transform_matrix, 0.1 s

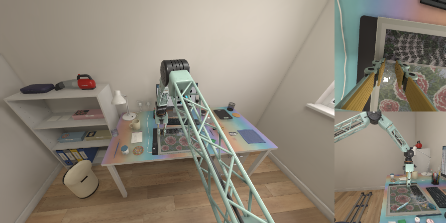R 905 167 770, -4 0 -100, -1 -100 0, 31. Base. Camera 68 201 1605, 83 -9 -55, -10 -99 0
matrix: 0.999 -0.007 -0.036 0.905 -0.007 -1.000 -0.003 0.167 -0.036 0.003 -0.999 0.770; gripper: 0.031
base: 0.000 0.000 0.000

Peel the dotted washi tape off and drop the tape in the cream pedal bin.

matrix: 0.999 -0.006 -0.037 0.905 -0.006 -1.000 -0.003 0.167 -0.037 0.003 -0.999 0.767
